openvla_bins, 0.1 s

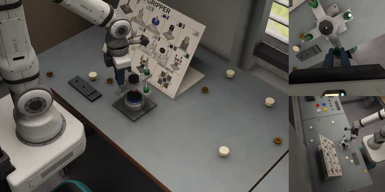R -83 -57 1311, -1 70 71, 37 66 -65, 17. Base. Camera 1068, 0 -70 -71

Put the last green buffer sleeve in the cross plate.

128 134 135 128 128 128 27 128 128 128
